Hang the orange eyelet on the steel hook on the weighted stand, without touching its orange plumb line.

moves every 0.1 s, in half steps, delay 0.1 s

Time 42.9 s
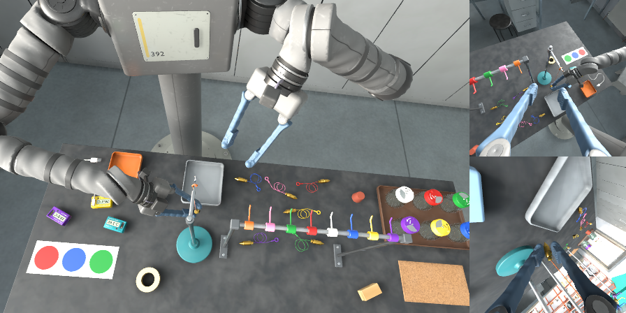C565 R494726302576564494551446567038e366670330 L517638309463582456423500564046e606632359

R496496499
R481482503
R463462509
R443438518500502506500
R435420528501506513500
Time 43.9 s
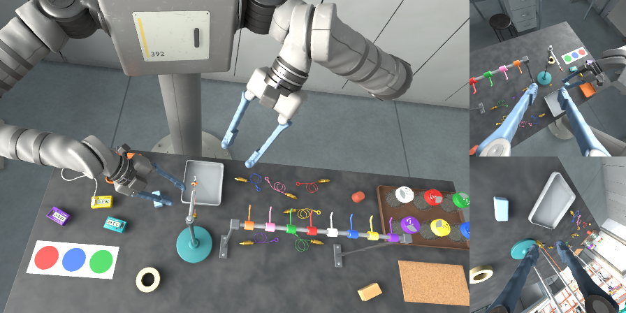C565 R478705310566575490563453562041e354652334 L517638309463582456423500564046e606632359

hold
hold
R499498502501500502500
hold
hold
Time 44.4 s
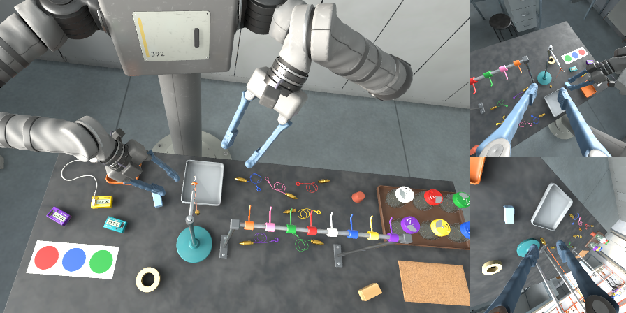C565 R475701313561578489567456560041e353649334 L517638309463582456423500564046e606632359

hold
hold
hold
hold
hold
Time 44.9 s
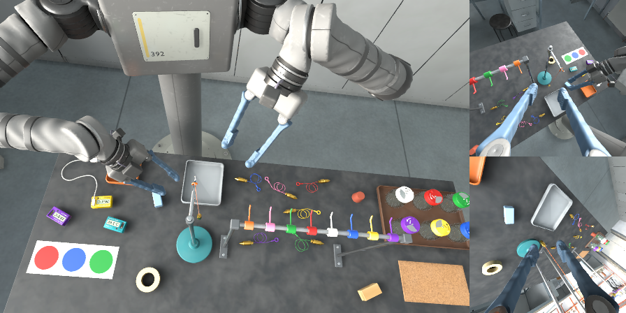C565 R476701313561579490567456560041e353649334 L517638309463582456423500564046e606632359

hold
hold
hold
hold
hold
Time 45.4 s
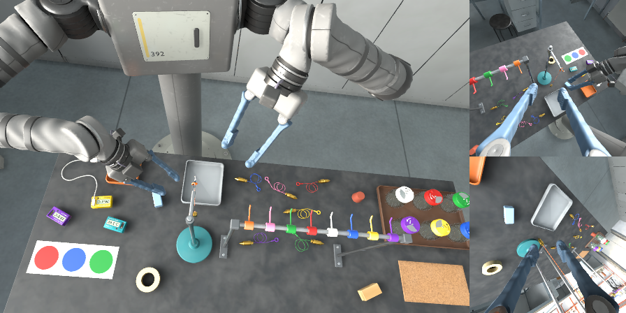C565 R476701313561579490567456560041e353649334 L517638309463582456423500564046e606632359

hold
hold
hold
hold
hold
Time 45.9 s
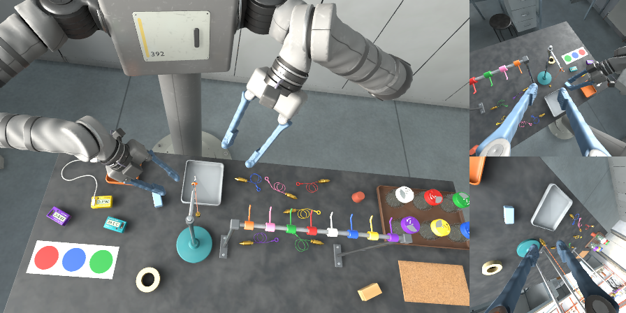C565 R476701313561579490567456560041e353649334 L517638309463582456423500564046e606632359

hold
hold
hold
hold
hold
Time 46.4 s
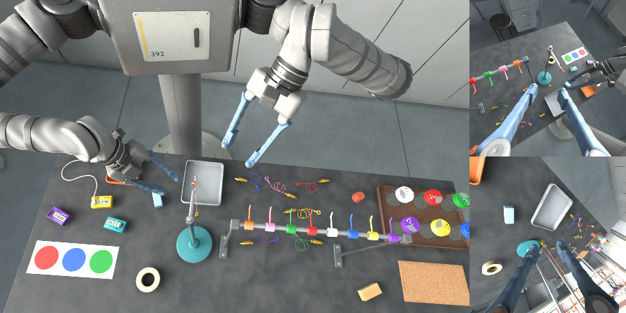C565 R476701313561579490567456560041e353649334 L517638309463582456423500564046e606632359

hold
hold
hold
hold
hold
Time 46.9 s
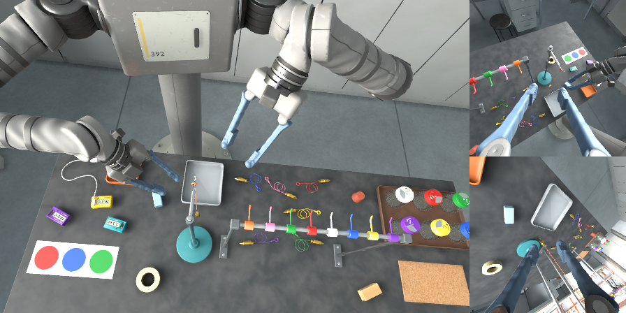C565 R476701313561579490567456560041e353649334 L517638309463582456423500564046e606632359

hold
hold
hold
hold
hold
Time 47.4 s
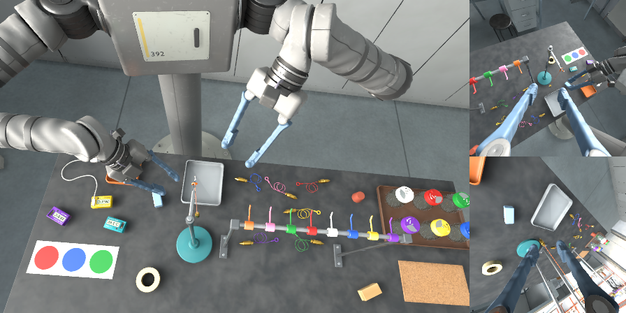C565 R476701313561579490567456560041e353649334 L517638309463582456423500564046e606632359

hold
hold
hold
hold
hold
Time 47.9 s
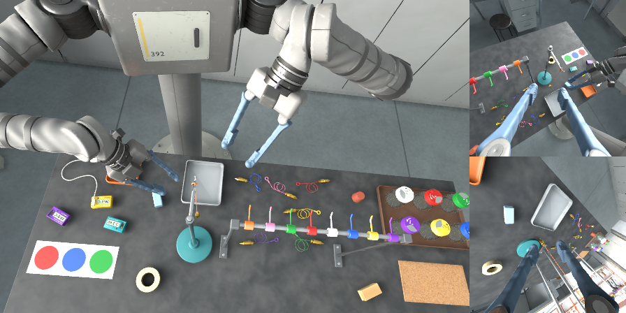C565 R476701313561579490567456560041e353649334 L517638309463582456423500564046e606632359

hold
hold
hold
hold
hold
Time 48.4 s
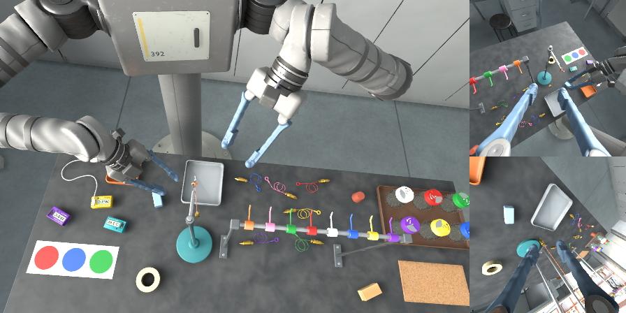C565 R476701313561579490567456560041e353649334 L517638309463582456423500564046e606632359

hold
hold
hold
hold
hold
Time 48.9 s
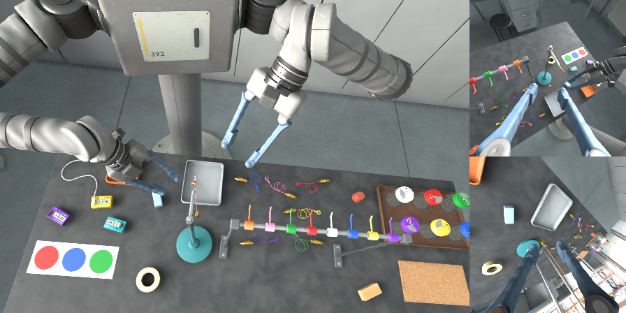C565 R476701313561579490567456560041e353649334 L517638309463582456423500564046e606632359

hold
hold
hold
hold
hold
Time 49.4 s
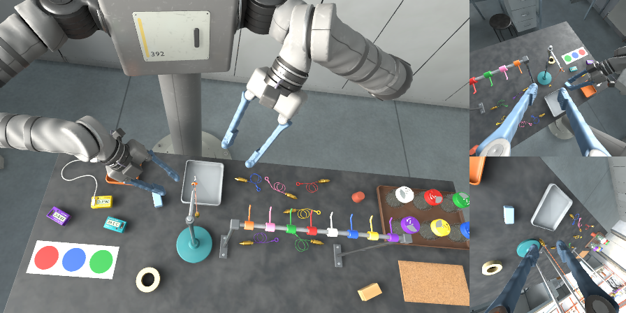C565 R476701313561579490567456560041e353649334 L517638309463582456423500564046e606632359

hold
hold
hold
hold
hold
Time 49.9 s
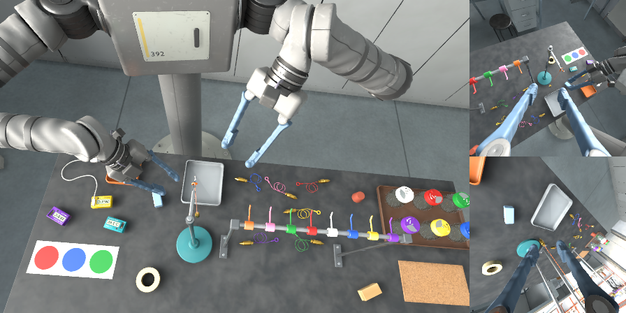C565 R476701313561579490567456560041e353649334 L517638309463582456423500564046e606632359

hold
hold
hold
hold
hold
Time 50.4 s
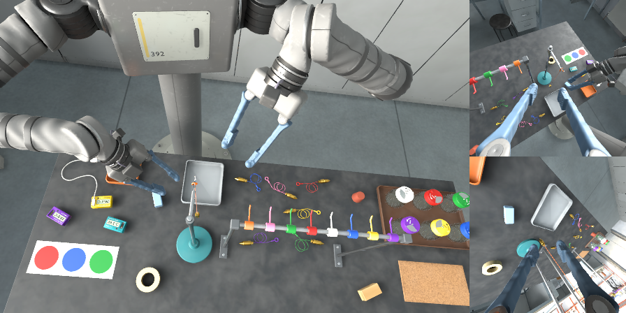C565 R476701313561579490567456560041e353649334 L517638309463582456423500564046e606632359

done
